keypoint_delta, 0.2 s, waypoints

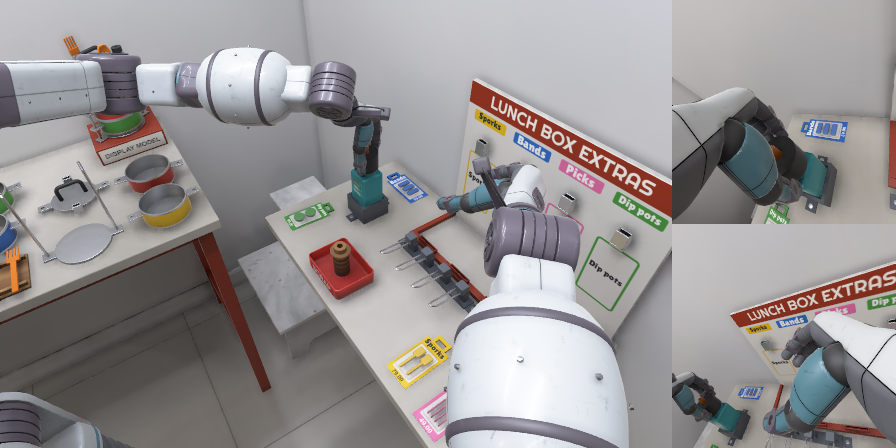R 187 491 562, -42 57 71, 86 0 51, 84, tips 21 6 153, 30 110 155, 6 110 155. L 24 624 856, 2 100 -2, -32 -1 -95, 62, tips 21 -16 153, 30 -99 155, 6 -99 155. Base. Camera 1576, -5 70 71, 100 7 0

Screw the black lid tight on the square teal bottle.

R501500500495500498503500502t500500500i500500500m500500500 L502500499537500506459498503t500500500i500500500 B500500500
